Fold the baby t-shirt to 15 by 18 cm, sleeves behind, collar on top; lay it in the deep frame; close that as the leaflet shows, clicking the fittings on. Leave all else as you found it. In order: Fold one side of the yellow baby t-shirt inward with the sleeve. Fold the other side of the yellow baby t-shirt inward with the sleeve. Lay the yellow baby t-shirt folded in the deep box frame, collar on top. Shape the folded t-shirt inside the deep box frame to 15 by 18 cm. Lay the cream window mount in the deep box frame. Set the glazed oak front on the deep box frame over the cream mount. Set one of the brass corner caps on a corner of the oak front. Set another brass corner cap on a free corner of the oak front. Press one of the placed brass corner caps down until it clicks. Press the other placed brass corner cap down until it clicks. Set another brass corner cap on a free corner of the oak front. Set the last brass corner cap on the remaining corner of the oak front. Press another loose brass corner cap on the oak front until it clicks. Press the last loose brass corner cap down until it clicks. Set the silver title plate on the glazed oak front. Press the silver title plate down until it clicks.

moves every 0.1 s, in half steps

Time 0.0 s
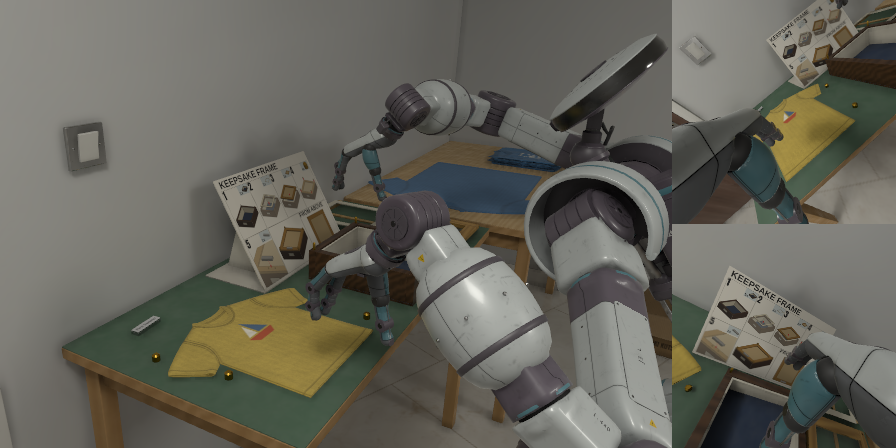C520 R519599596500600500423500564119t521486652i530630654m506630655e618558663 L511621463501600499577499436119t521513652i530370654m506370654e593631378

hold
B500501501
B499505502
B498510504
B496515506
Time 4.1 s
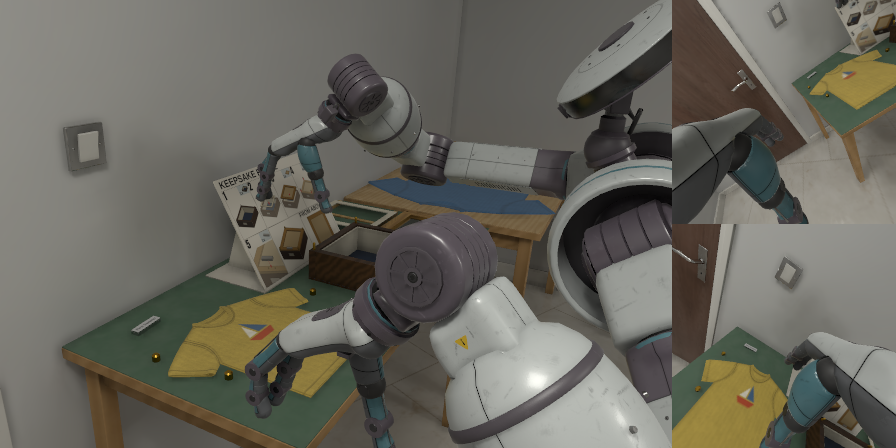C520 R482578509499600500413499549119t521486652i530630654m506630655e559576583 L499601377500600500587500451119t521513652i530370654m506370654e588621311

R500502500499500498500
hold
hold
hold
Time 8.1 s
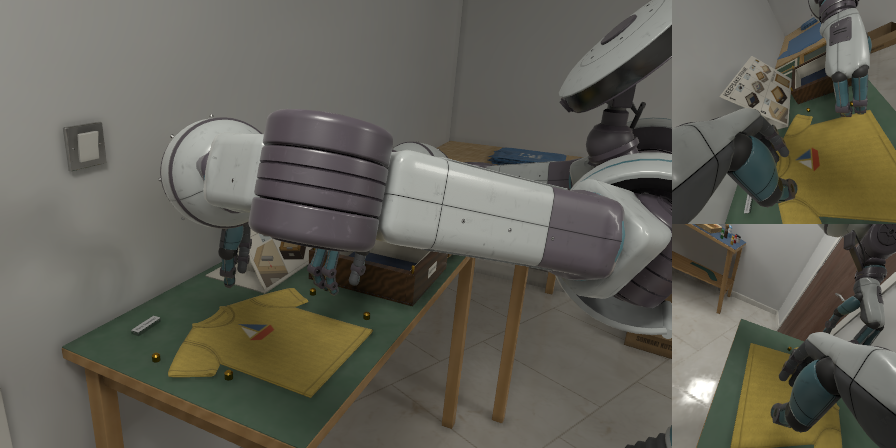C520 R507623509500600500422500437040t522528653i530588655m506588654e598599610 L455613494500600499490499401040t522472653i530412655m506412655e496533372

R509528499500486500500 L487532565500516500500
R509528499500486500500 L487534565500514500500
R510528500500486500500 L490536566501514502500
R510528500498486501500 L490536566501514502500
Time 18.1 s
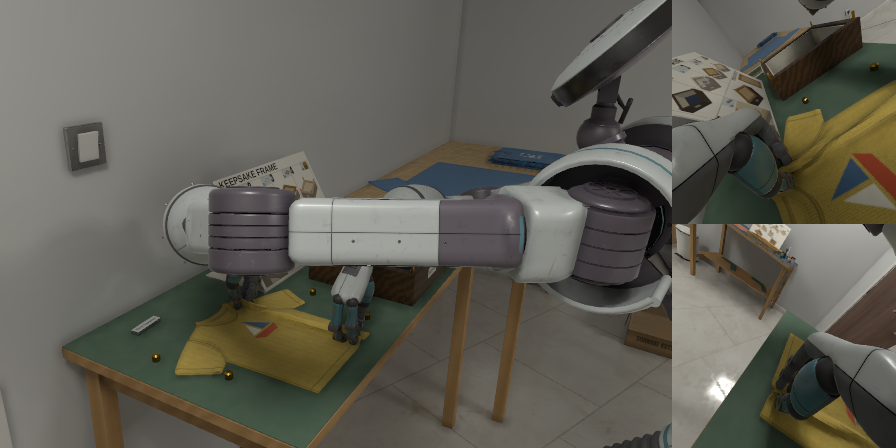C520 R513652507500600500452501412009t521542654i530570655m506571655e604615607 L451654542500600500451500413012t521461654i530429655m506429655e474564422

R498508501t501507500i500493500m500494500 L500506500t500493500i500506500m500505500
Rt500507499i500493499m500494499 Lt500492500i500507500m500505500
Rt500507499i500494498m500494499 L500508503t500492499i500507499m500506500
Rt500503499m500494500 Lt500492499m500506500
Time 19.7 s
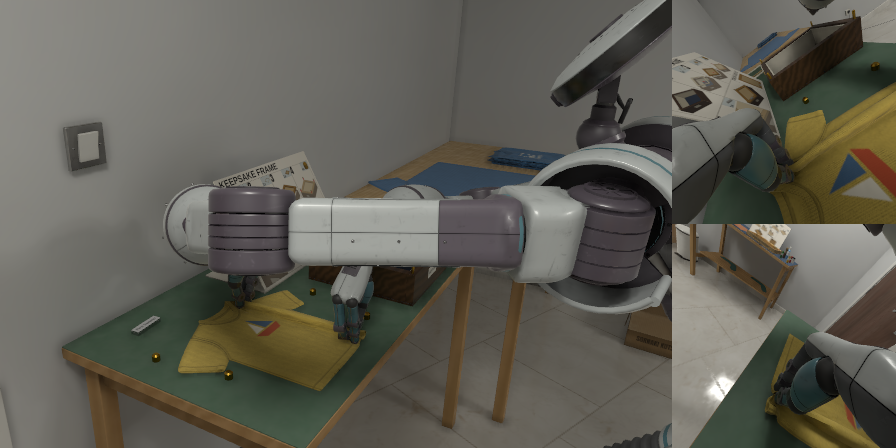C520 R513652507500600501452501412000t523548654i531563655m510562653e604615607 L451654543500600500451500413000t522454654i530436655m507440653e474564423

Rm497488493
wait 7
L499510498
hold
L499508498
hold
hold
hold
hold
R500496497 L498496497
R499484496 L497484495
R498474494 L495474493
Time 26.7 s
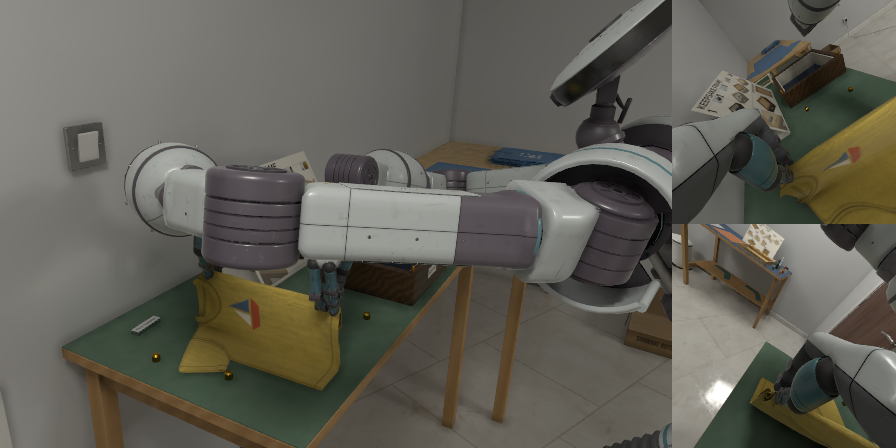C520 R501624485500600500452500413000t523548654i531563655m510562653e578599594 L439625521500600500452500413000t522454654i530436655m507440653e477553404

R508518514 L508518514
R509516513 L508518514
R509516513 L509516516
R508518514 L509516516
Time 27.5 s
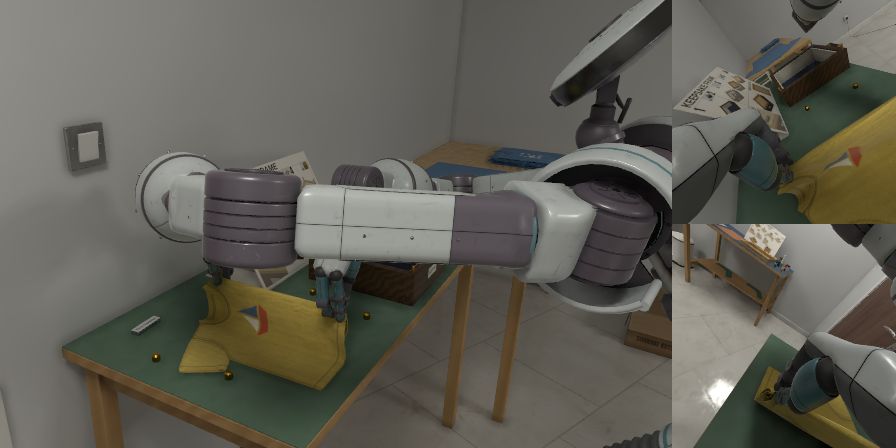C520 R504630491500600500452500413000t523548654i531563655m510562653e584604598 L442632527500600500452500413000t522454654i530436655m507440653e476555408

R509516516 L509516516
R509516516 L509516516
R509516516 L509516516
R509516516 L509514516
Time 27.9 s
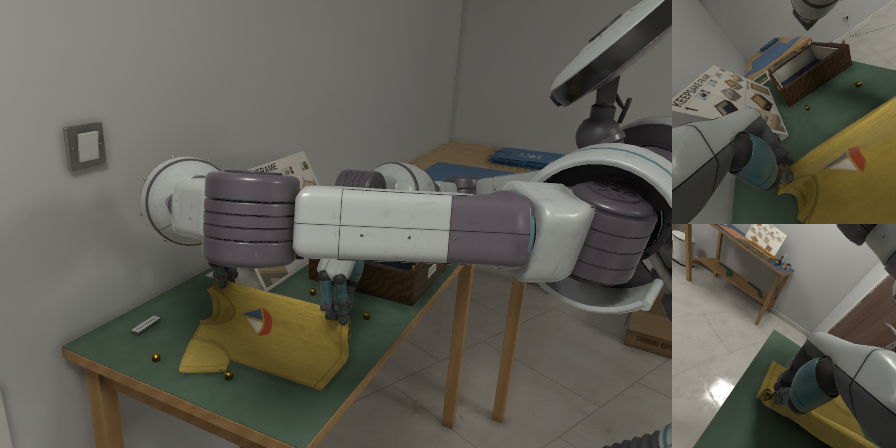C520 R506634494500600500452500412000t523548654i531563655m510562653e588606600 L444635530500600500451500413000t522454654i530436655m507440653e475556411

R509516516 L507514517
R509516516 L508516514
R508516514 L509516516
R508516514 L509516516
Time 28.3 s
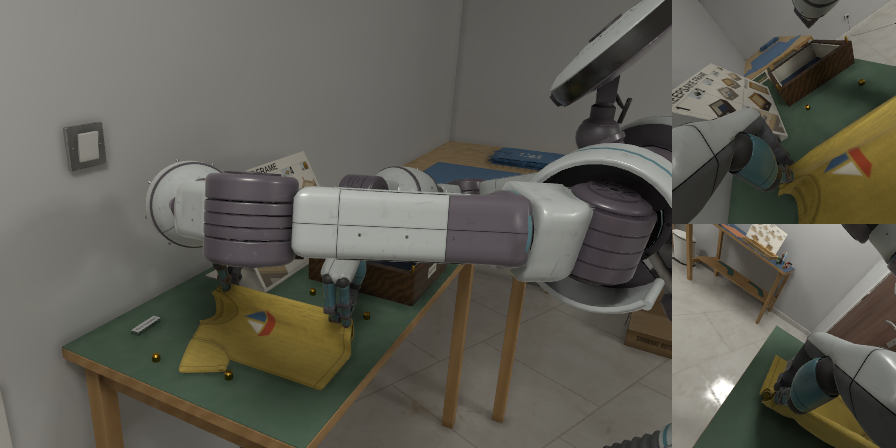C520 R508637497500600500452500412000t523548654i531563655m510562653e591608602 L445638533500600500451500413000t522454654i530436655m507440653e475557413

R510516515 L509516516
R510516515 L508516514
R509514516e516500513 L509514516
R509514516 L509514516
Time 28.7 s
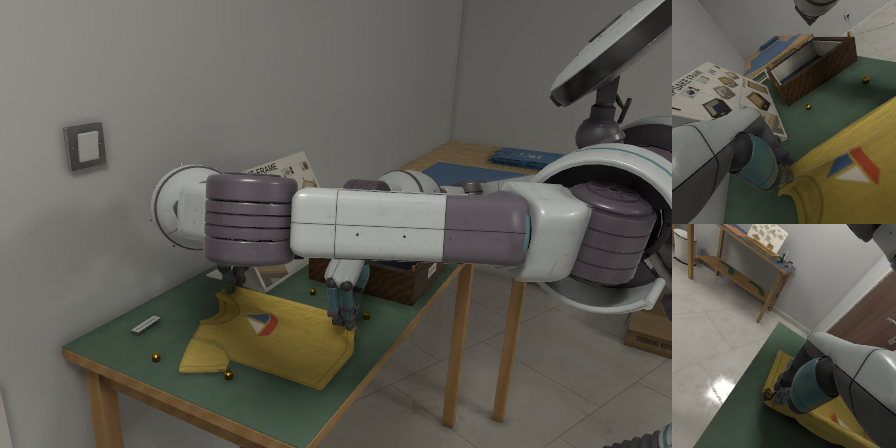C520 R509640501500600500452500412000t523548654i531563655m510562653e595609604 L447642537500600500451500413000t522454654i530436655m507440653e474558416

R507514517 L509516516
R509516516 L507516517
R509514516 L509516516
R509516516 L509514516
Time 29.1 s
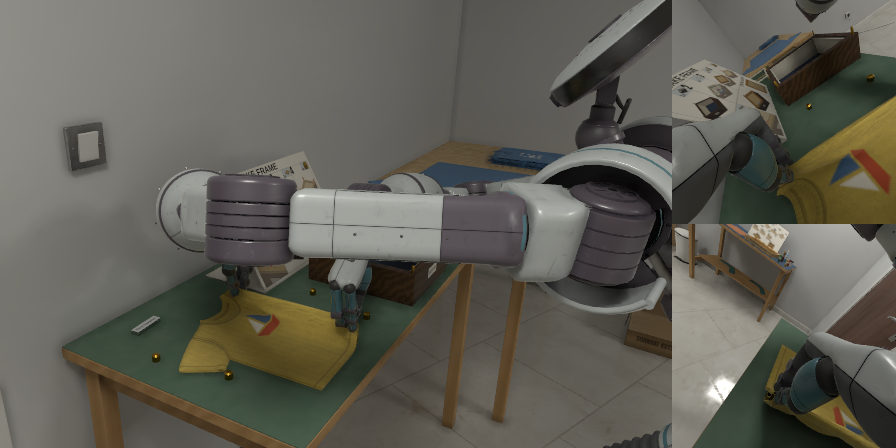C520 R511643504500600500452500412000t523548654i531563655m510562653e599610606 L449645540500600500451500413000t522454654i530436655m507440653e474559419

R509514516 L510514517
R512514516 L510514517
R510514517 L510514517
R510514517 L509512516
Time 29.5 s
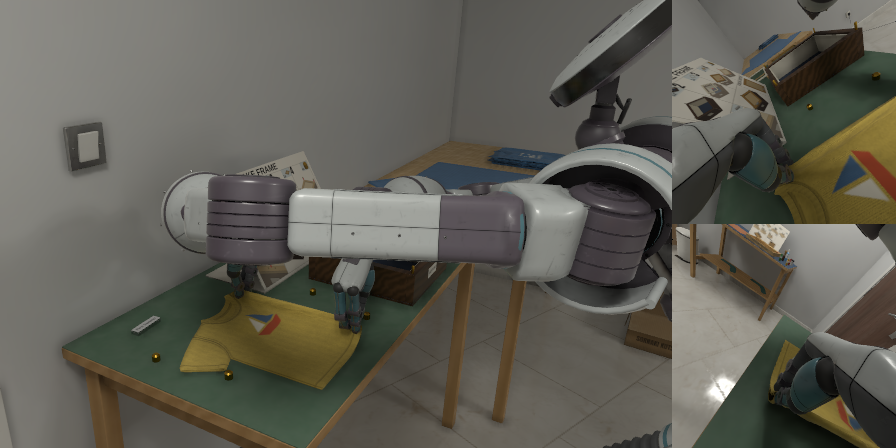C520 R513646507500600500452500412000t523548654i531563655m510562653e603612608 L451647543500600500451500413000t522454654i530436655m507440653e474560422

R509512516 L509512516
R509512516 L509514516
R510512517 L508514519
R511512519 L509512520
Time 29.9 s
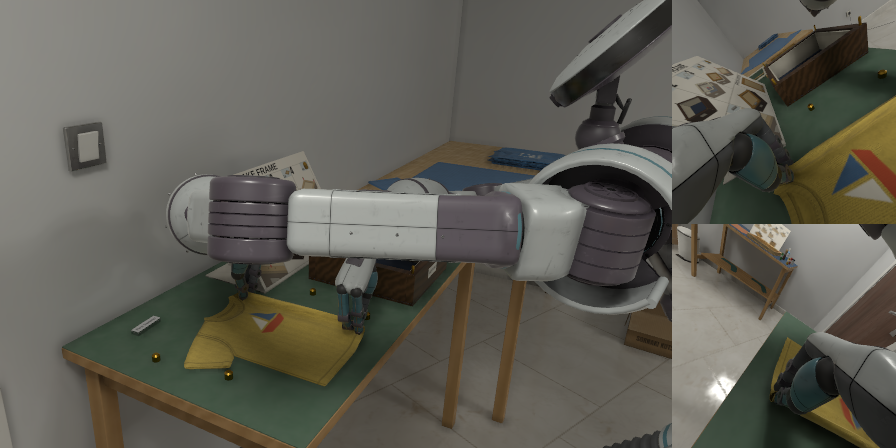C520 R515648510500600500452500412000t523548654i531563655m510562653e606613609 L453650546500600500451500413000t522454654i530436655m507440653e473561425

R511512519 L511510519
R510510517 L510510517
R507506510
hold
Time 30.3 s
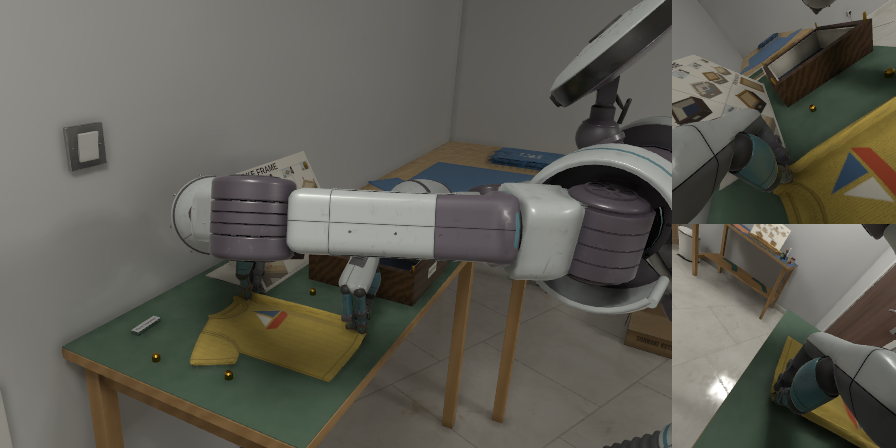C520 R517650514500600500452500412000t523548654i531563655m510562653e610613611 L454652550500600500451500413000t522454654i530436655m507440653e473562428

R500502500 L500500500t505454477i498532484
Lt504460482i498527487m500509495
Lt503463484i498526488m500508495
Lt504462483m500509495
Lt503464485i498525489m500508496
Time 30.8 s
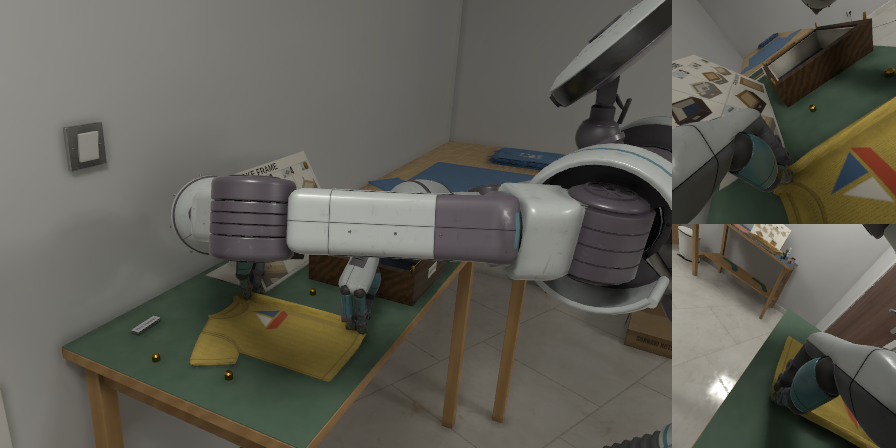C520 R517650514500600500452500412000t523548654i531563655m510562653e610614611 L454652550500600500451500413000t522455654i530436655m506440653e473562428

Lt502470489i498520492m500506497
Lt502474491i498518493m501504498
Lt501473490m501504498
Lt502472490
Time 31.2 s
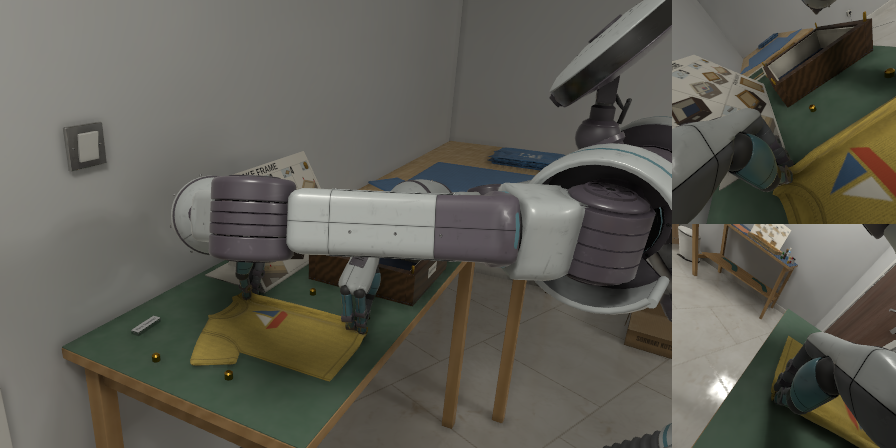C520 R517650514500600500452501412000t523548654i531563655m510562653e610614611 L454652550500600500451500413000t520454654i529437655m506439654e473562428

Lt504472489i499519492m500506497
Lt505471489
Lt505472490i501519493
Lt505474491i502518493m501505497
hold
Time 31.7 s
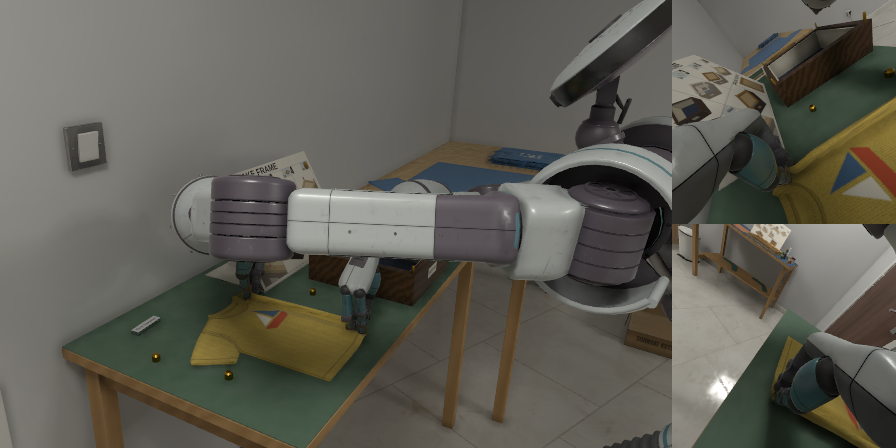C520 R517650514500600500452501412000t523548654i531563655m510562653e610614611 L454652550500600500451500413000t520455654i531437655m505439654e473562428

Lm501505497
Rt504537482i497476488m497492495 Lt502479493i497510496m501501499
Rt501513494i498499498m496505499 Lt501495496i497497499m500490500
Rt499491499i499514500m498516501 Lt501508498i498486500m500483500
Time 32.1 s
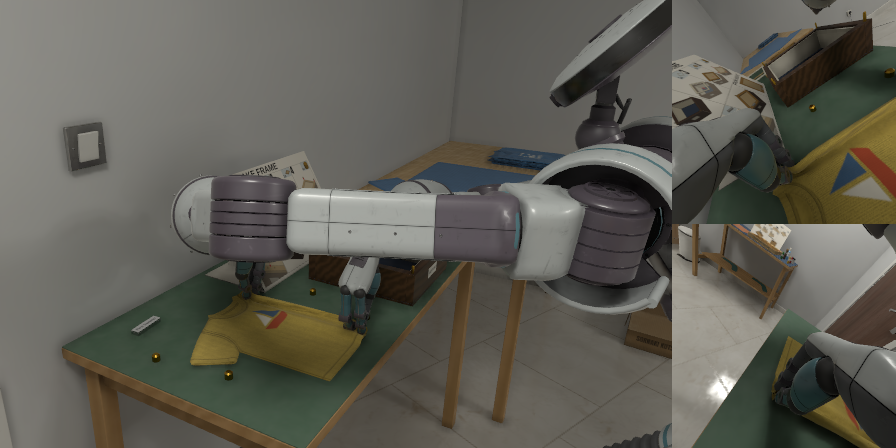C520 R517650514500600500452501412000t521550653i530566655m507564652e610614611 L454652550500600500451500413000t519454653i531436655m506434653e473562428

Rt500485500i499518500m498519502 Lt502512499i499481500m500483501
Rt500481501i499517499m498518502 Lt502514501i498480499m500484501
Rt500489501i500509499m498508501 Lt500507501i499489500m500488501
Rt500497500i500501499m499501500 Lt500502500i499498500
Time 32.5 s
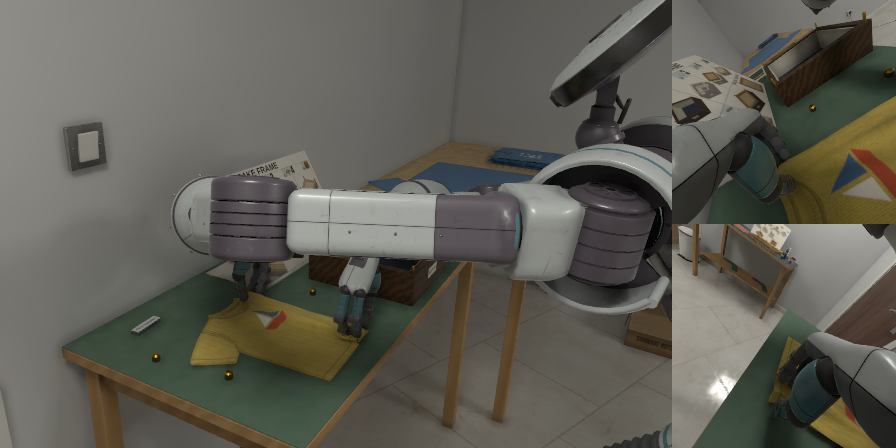C520 R517651514500600500452501412029t521533653i529583654m505583655e610614611 L454652549500600500451500413029t521466653i530417654m506418654e473562428

Rt500501500 Lt500499500m500495501
hold
Rt500501500 Lm500499500
Ri500500501 Lm500501500
Lm500504500
